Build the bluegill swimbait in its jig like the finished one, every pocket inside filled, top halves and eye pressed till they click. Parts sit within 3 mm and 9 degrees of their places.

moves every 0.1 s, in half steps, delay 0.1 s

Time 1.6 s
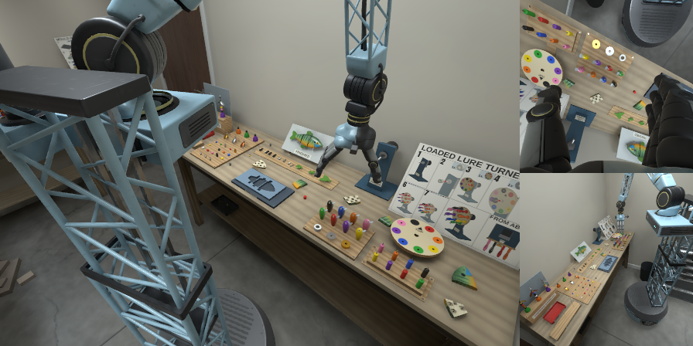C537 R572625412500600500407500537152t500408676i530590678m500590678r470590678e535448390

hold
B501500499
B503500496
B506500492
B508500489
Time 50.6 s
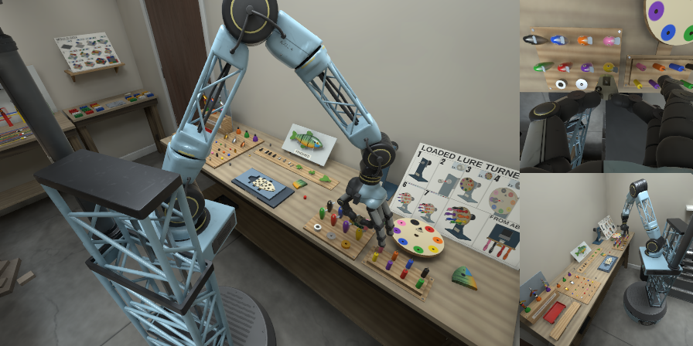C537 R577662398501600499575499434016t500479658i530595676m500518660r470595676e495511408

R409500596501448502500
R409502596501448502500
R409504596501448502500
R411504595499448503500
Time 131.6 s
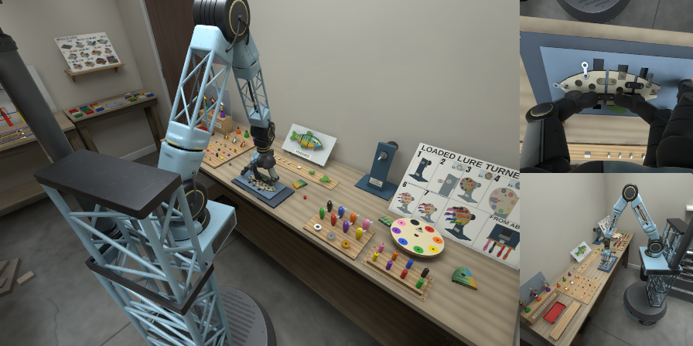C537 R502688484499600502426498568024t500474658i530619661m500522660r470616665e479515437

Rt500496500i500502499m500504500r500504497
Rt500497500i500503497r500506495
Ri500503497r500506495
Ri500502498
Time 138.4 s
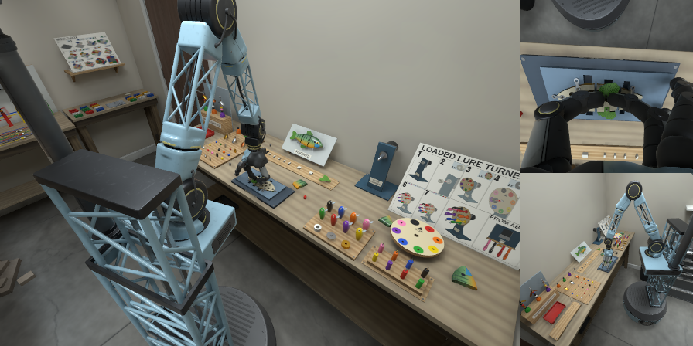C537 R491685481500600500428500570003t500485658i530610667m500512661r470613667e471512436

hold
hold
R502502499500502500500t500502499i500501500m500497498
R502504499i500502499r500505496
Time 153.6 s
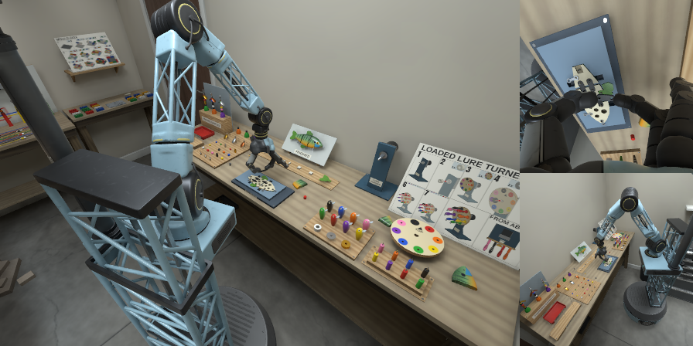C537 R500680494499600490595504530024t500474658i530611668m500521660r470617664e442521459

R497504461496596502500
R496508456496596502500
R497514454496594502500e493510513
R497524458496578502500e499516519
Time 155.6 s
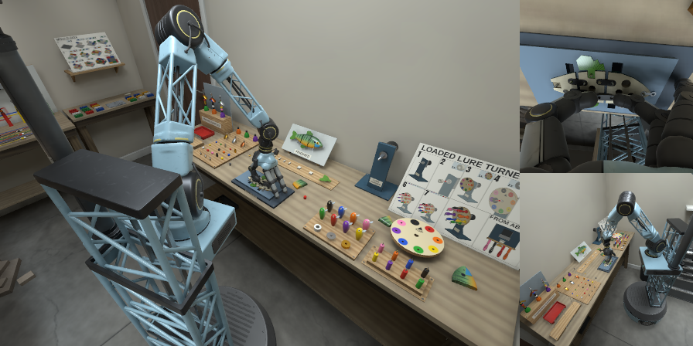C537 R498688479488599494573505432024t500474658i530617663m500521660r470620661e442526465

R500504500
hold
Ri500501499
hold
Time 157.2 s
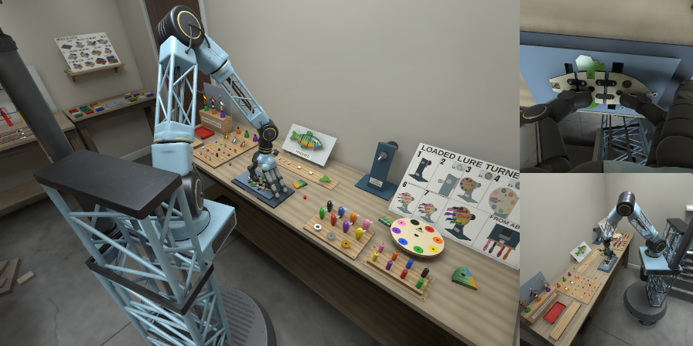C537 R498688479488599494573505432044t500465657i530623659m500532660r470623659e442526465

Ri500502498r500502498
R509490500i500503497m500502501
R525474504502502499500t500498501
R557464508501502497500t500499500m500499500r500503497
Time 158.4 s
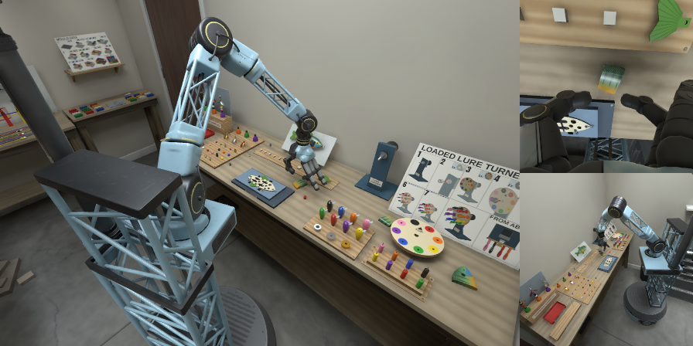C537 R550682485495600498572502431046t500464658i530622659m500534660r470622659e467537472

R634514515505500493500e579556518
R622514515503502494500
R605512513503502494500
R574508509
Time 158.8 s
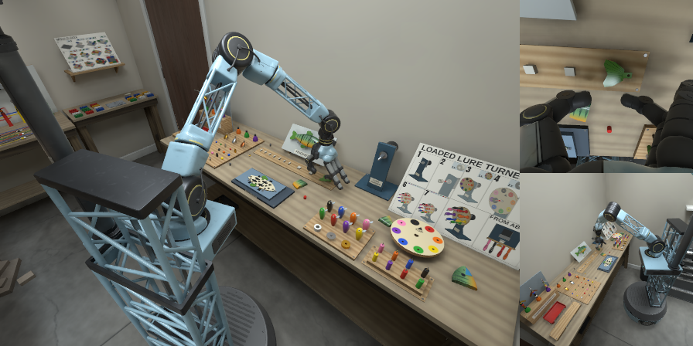C537 R575684488499600499572500430046t500464658i530622659m500534660r470622659e483548475

R534504504
hold
hold
hold
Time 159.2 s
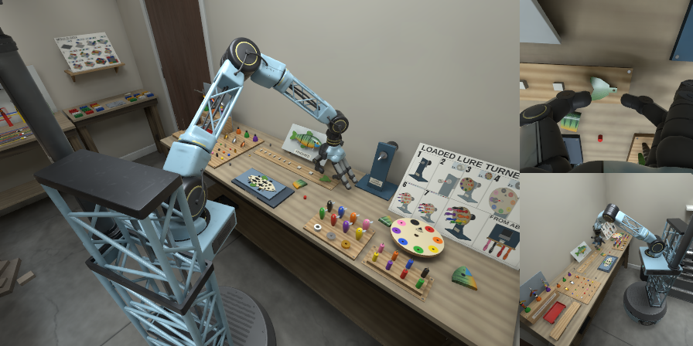C537 R579685488500600500572500430046t500464658i530622659m500534660r470622659e486550475

R498520501
R496536502
R496538502
R498524501
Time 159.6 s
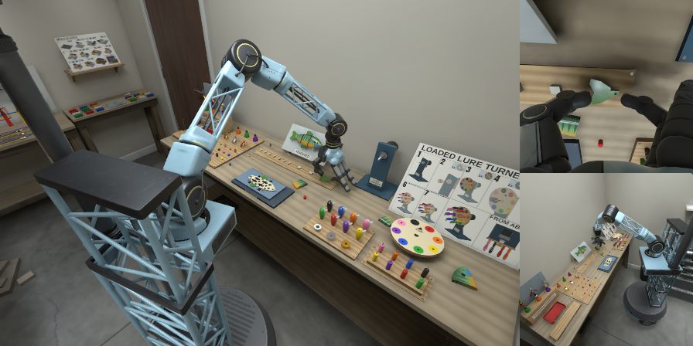C537 R579690488500600500572500430046t500464658i530622659m500534660r470622659e487552476

R500510500
R500504500
hold
hold
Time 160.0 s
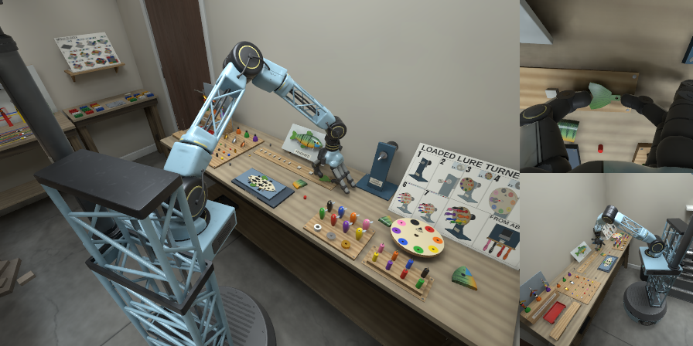C537 R579692488500600500572500430046t500464658i530622659m500534660r470622659e487553476

hold
Rt500502500i500502498m500496500r500502498
Rt500504500m500495500
Rm500495500
Rt500503500i500503497m500495500r500503497
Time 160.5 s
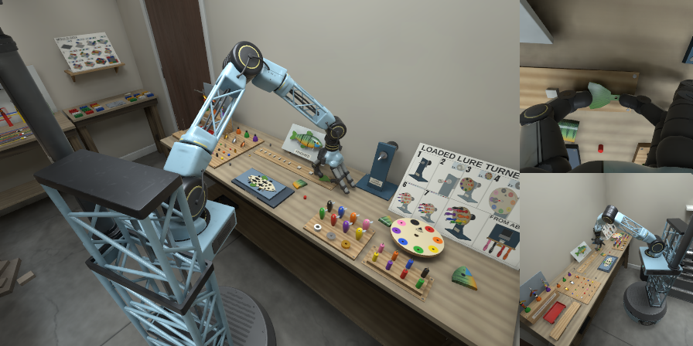C537 R579692488500600500572500430040t500467658i530621660m500529660r470621660e487553476

Rt500501500m500499500
Rt500502499i500502498m500497499r500502498
Ri500499500r500499500
Rt500503499i500498501r500498501
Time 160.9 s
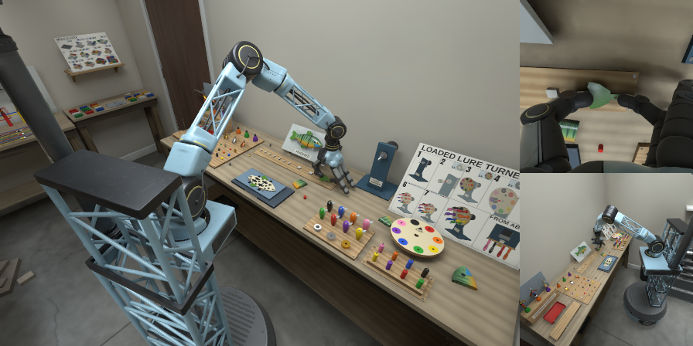C537 R579691488500600500572500430037t500467658i530619662m500528660r470619662e487553476

Ri500499501m500497499r500499501
Ri500501499r500501499
hold
R498498501
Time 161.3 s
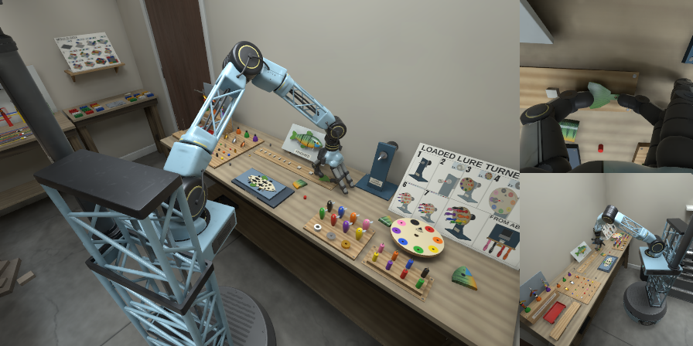C537 R579691488500600500572500430037t500468658i530616664m500528660r470616664e487553476

R488486502i500498502r500497502
R472474504500498500500i500496503r500496503
R441470505
R412476510i500499500r500497502e428458501
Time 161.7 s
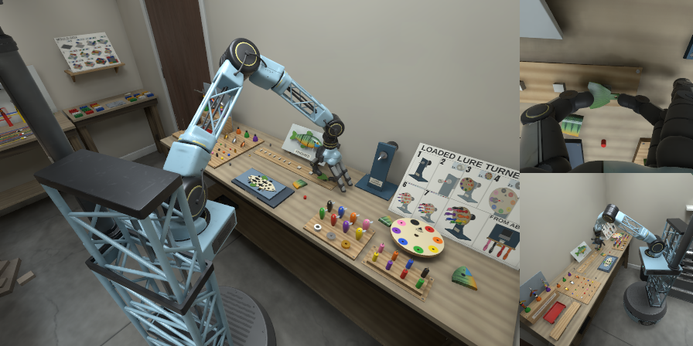C537 R573687489500600500572500431037t500468658i530613666m500528660r470614666e482548475

R387480515497500499500i500499500
R374482517i500498501r500498501
R369486515497500499500
R369490515497498499500
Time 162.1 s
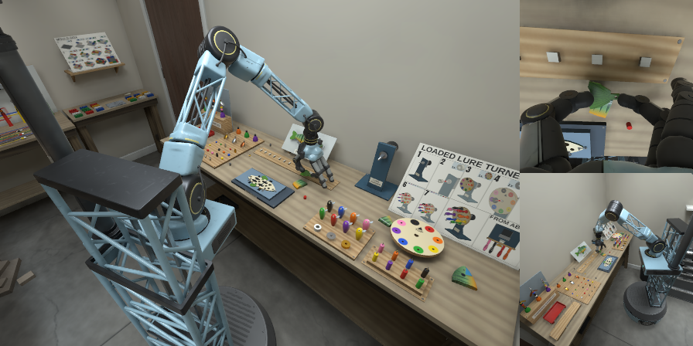C537 R549684492501600499572499431037t500468658i530611667m500528660r470611668e464539474

R367492516497498499500
R367492516497498499500e398470485
R369494515497500499500
R367496516497500499500
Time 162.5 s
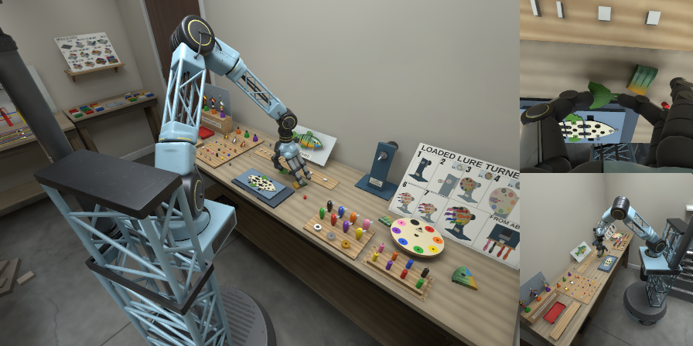C537 R522682495503600498573497431037t500468658i530611667m500528660r470611668e443532471

R368500518497498499500
R371500514497498499500
R380504514
R390508513e426494482
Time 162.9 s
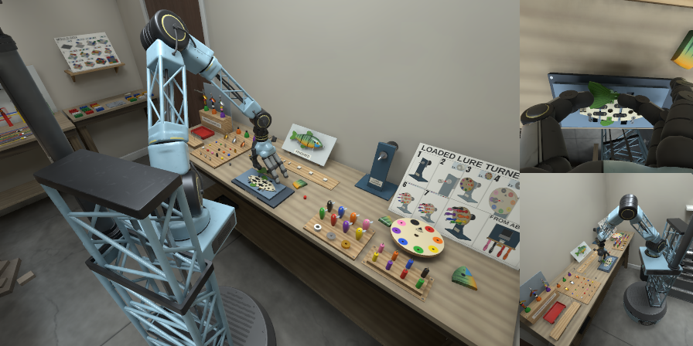C537 R496683498504600497573495432037t500468658i530611667m500528660r470611668e425528466

R416516510
R440520508
R471516505
R489506501
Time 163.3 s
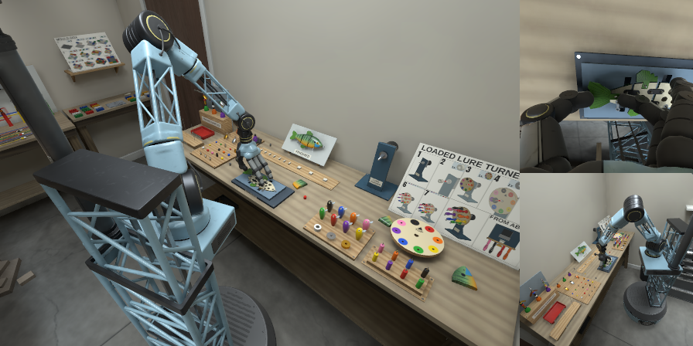C537 R483686500504600497573495432037t500468658i530611667m500528660r470611668e416528465

hold
R500498500
hold
R500500500
R497502499500502500500t500501500i500502499m500498499r500502499
R496504497501504502500i500503498r500503498
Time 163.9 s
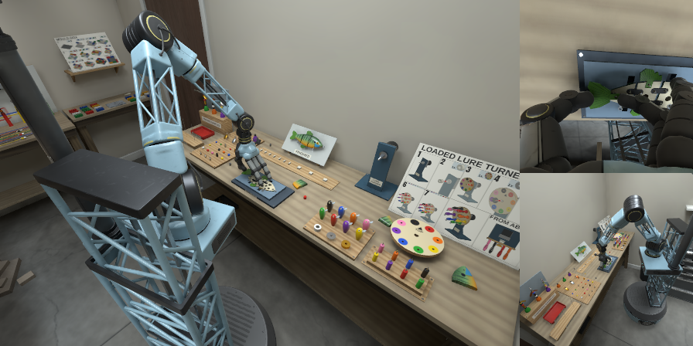C537 R483686500503600497573495432037t500468658i530611667m500528660r470611668e417528465

R495504496i500504497r500504497
R497506495i500504497r500504497
R498506496i500504497r500504497
R500506496
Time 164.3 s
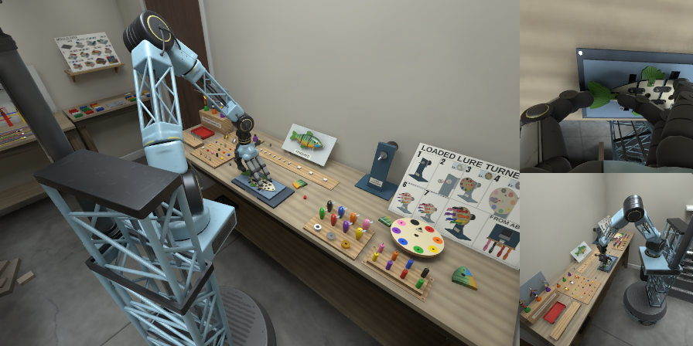C537 R482687499502600497572496431037t500468658i530616664m500528660r470615664e417528465

R501506497i500502498m500499499r500503498
R501506497i500502498
R500504500
Ri500502499
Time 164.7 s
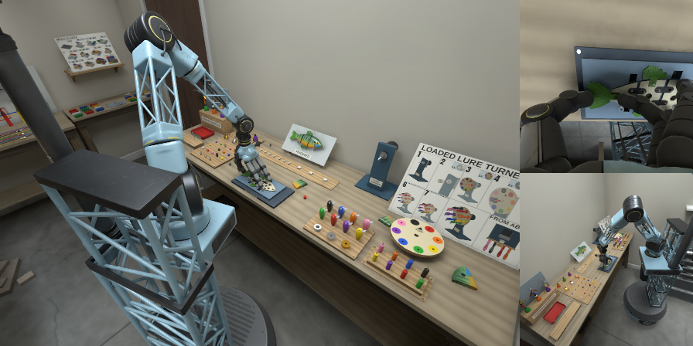C537 R482688499503600497572496431037t500468658i530618662m500529660r470619662e418529466

Rr500500499
Rr500501499
Rm500499500r500501499
Rt500501500
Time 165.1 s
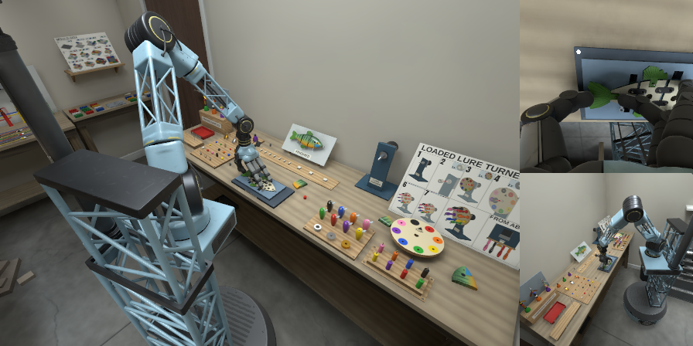C537 R482688499503600497572496431037t500468658i530620661m500529660r470620661e418529466

Rt500499500m500501500r500499501
hold
Rt500498500m500501500
Rt500497500i500501499m500504500r500501499
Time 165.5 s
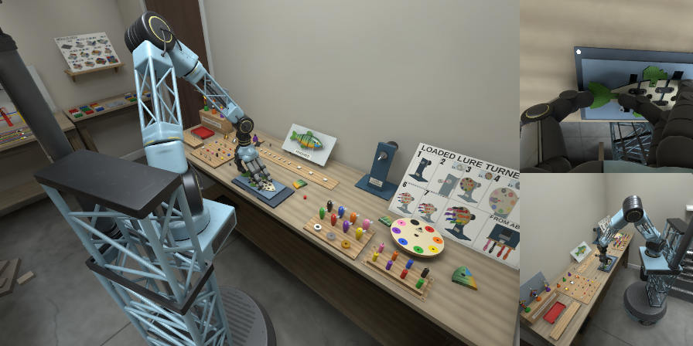C537 R482688499503600497572496431039t500467658i530620661m500529660r470619662e418529466

Rt500497500i500503497r500503497
Ri500504497r500504496
Rr500504497
Ri500502498r500503498
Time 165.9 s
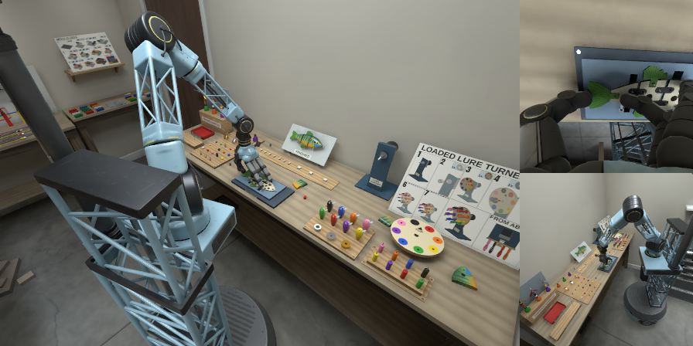C537 R482688499503600497572496431045t500465658i530623658m500533660r470622659e418529466

R498496501
R493482508500496500500i500501499
R484468520500490500500
R467468543500476500500
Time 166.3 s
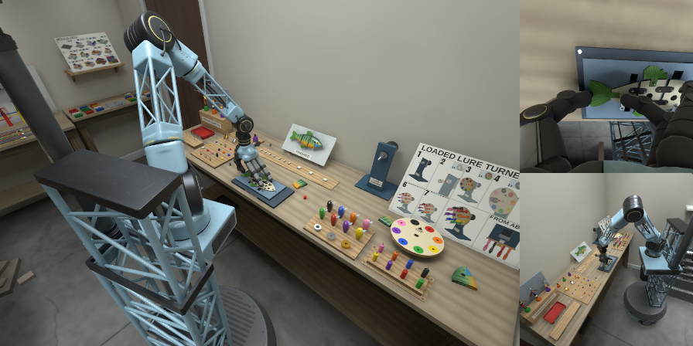C537 R481686500503600497573496432045t500464658i530624657m500533660r470624657e416527463

R451478564501464502500
R439492580501450502500
R435500584502442504500
R434508582502440504500e492516514
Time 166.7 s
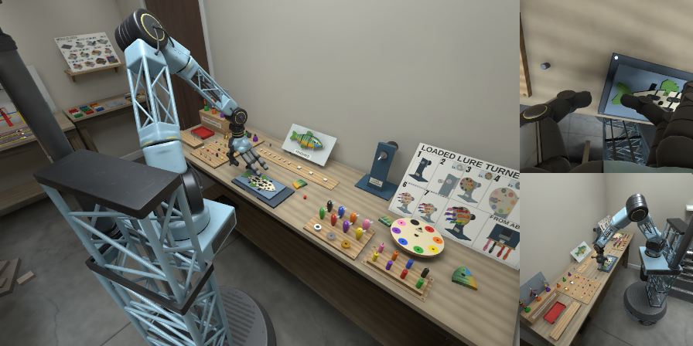C537 R471682513503600498589497455045t500464658i530625657m500533660r470624657e412527462

R437512580503446505500e494520517
R443514570502456504500e493522520
R455512559502468504500
R474508535
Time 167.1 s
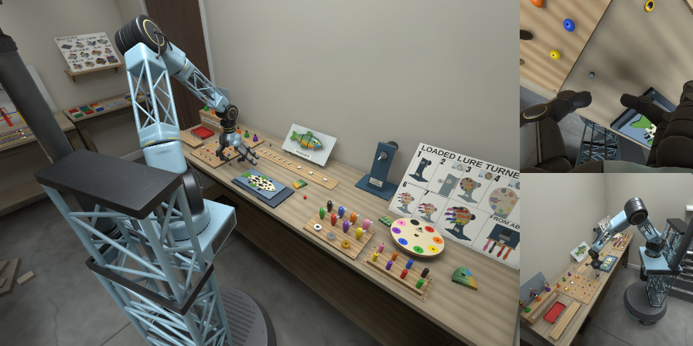C537 R458685528501600499599499489045t500464658i530625657m500533660r470624657e410532466

R489504513501496502500
hold
hold
hold
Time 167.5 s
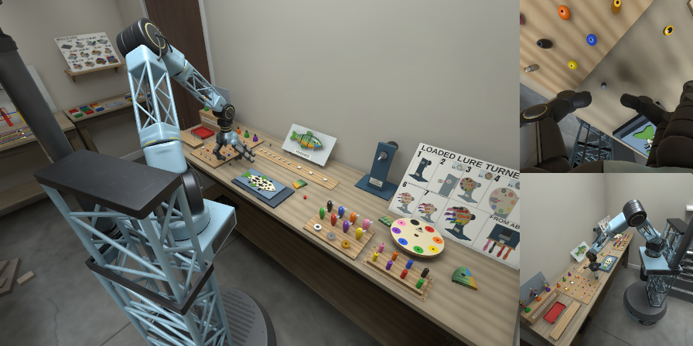C537 R456685531500600499600500493045t500464658i530625657m500533660r470624657e410532467

R501504502500494500500t500502500m500496500
R497510504500488500500t500505500m500493500
R496514505500484500500t500509500m500490500
R496514505501484502500t500511500m500490500
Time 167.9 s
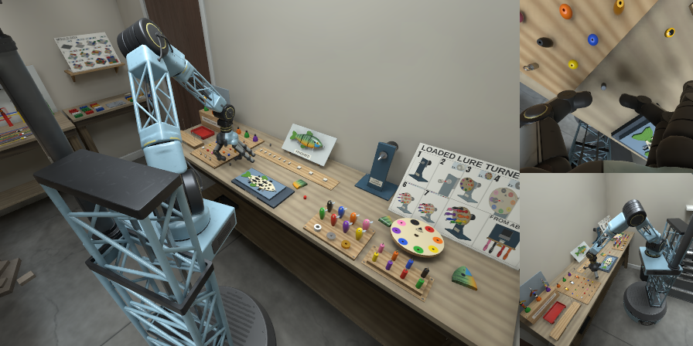C537 R455687532500600499600500498038t500467658i530625657m500528660r470624657e411533468

R497512504503484501500t500510500m500495500
R499512503502486499500t500502500m500496500
R496512502500490500500t500501500
R498512501500494500500t500502499
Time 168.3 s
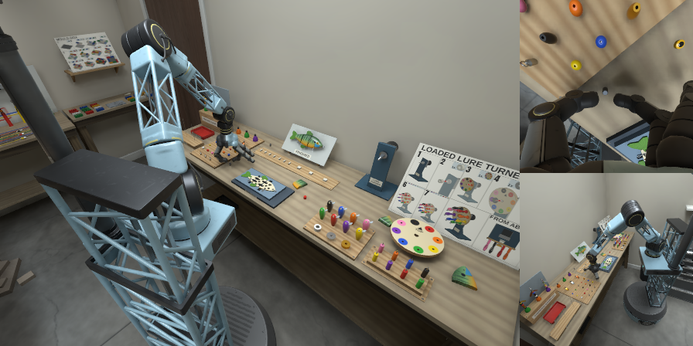C537 R455689533500600500600500509022t500476658i530625657m500521660r470624657e413534469

R503514501t500500499m500497499
R502514499t500506497i500495505m500489495r500497502
R500510500t500500499i500500501m500499500r500500499
Rt500501500i500501499m500503501
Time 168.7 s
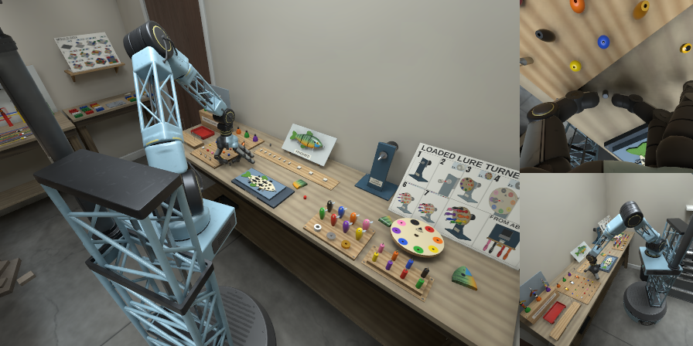C537 R455692533500600500599500511012t500478657i530623659m500514658r470622659e414535471

Rr500503498
Rt500500501i500502498m500503501
Ri500503497
Rt500504500i500502498m500497500
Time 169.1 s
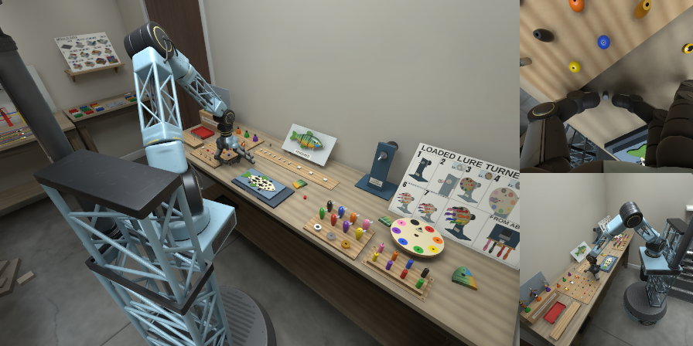C537 R455692533500600500599500510018t500478658i530622659m500519660r470626656e414535471

Rt500506500m500495500
hold
Rt500504500i500503497m500496500
Rt500503500m500495500
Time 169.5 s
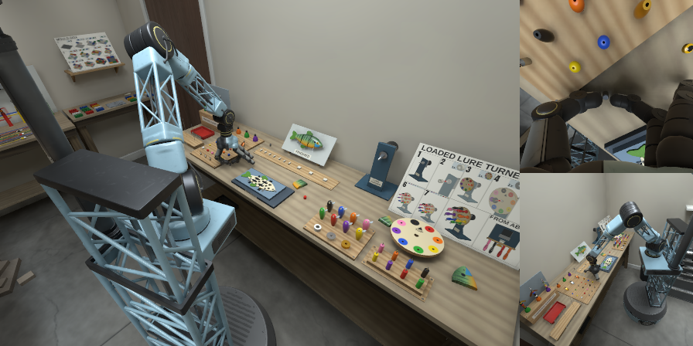C537 R455692533500600500599500510008t500483658i530621660m500515660r470624658e414535471

Rt500503500
Rt500504500m500495500
Rt500500499m500499499
Ri500502498m500498499r500499501
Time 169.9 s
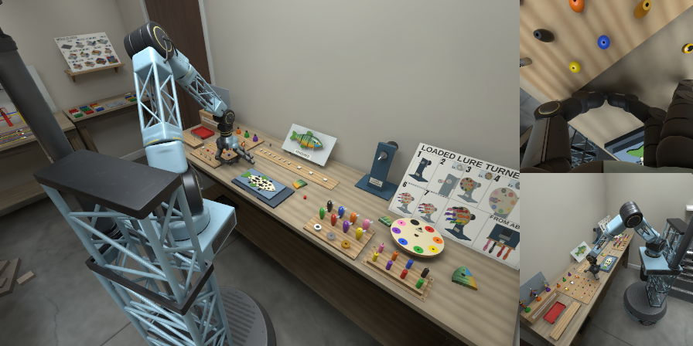C537 R455692533500600500599500510003t500485659i530621661m500512661r470624658e414535471

Ri500501499m500498498r500497502
Rt500502499i500500499m500497499r500497503
Ri500501499m500498499r500497502
Rr500495504
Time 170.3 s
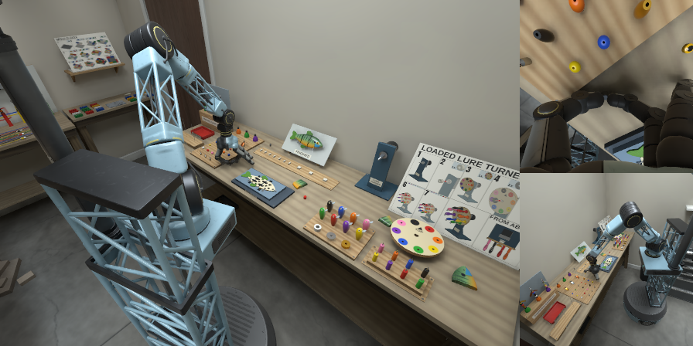C537 R455692533500600500599500510004t500484658i530617663m500511660r470621660e414535471

Ri500503498r500496503
Rr500497503
R501496497
R509482491500498500500
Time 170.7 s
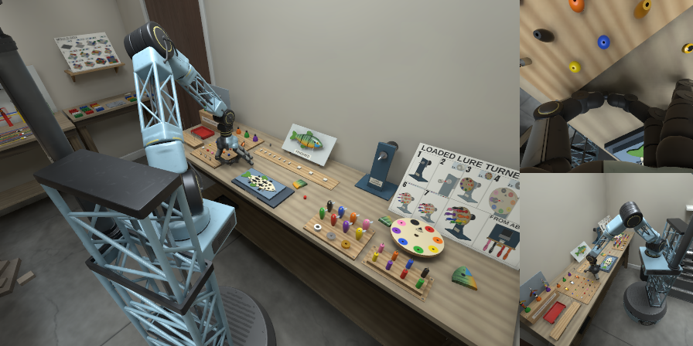C537 R455692533500600500599500510003t500485658i530619662m500511660r470617663e414535471

R520466478500494500500r500502498
R542460452500486500500
R563464428498480501500
R580470410498470501500e564450458
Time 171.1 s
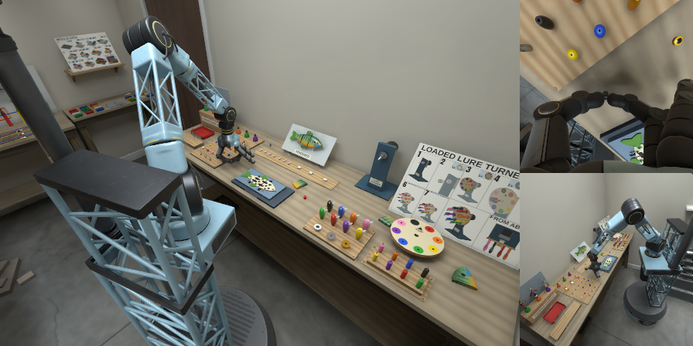C537 R460686526500600501599500517003t500485658i530619662m500511660r470615665e420527464

R589474401500464500500e571452454
R593478396500460500500
R593482396498462501500
R589490401498466501500
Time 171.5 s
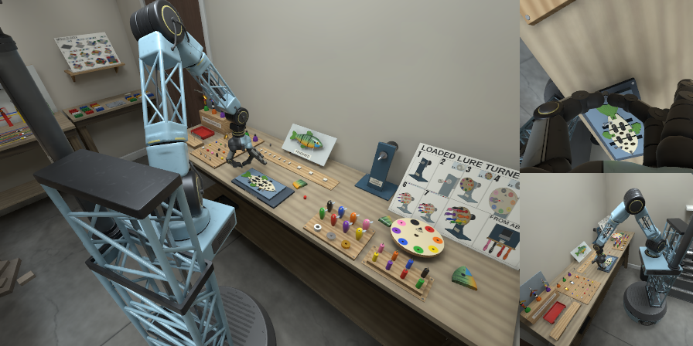C537 R478681506500600501591500541003t500485658i530619662m500511660r470615665e436518454

R579498411497470499500
R562508429499478498500
R544516451499486498500
R524516473
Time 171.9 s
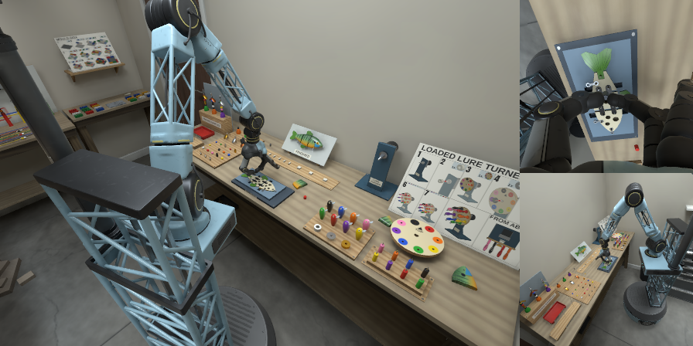C537 R493681490500600501582500557003t500485658i530620662m500511660r470615665e448514449

hold
hold
hold
hold
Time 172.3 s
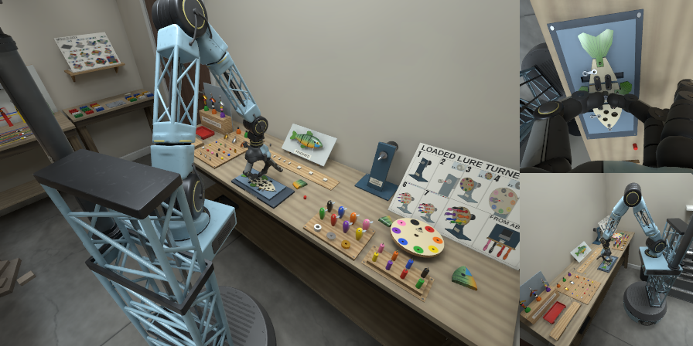C537 R495683488500600500581500559003t500485658i530620662m500511660r470615665e449515450

R502506495t500501500r500505496
R502510492
R503510494r500505496
Ri500501499r500504496
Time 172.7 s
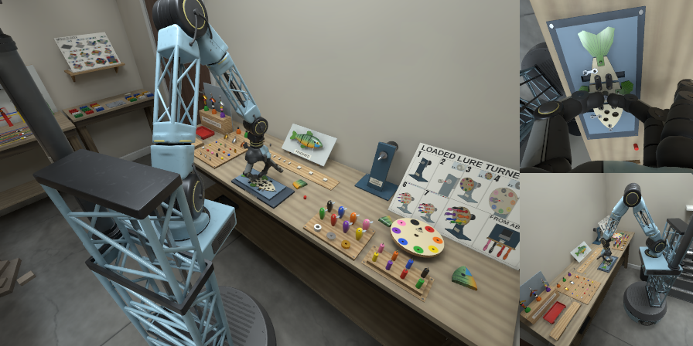C537 R495684487500600500581500559003t500484658i530620662m500511660r470617664e450516450

R501502497
R503504496r500503497
R503506496i500499500
R503508496r500506495
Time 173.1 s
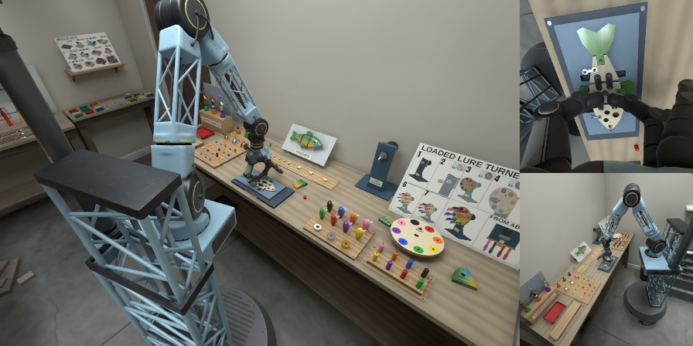C537 R496685486500600500581500559003t500484658i530620661m500511660r470616665e451516451

R501512497
R499514498i500501500
R500510500
hold
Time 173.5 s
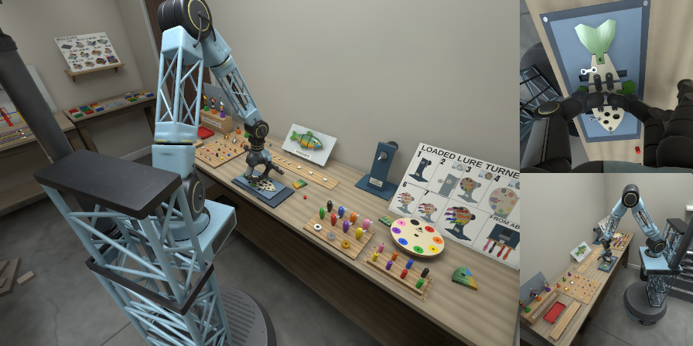C537 R496688486500600500581500559003t500484658i530620661m500511660r470619662e452517452

Ri500501499
hold
hold
Ri500502499m500499500r500502499
Rt500500499i500501499m500499500r500501500
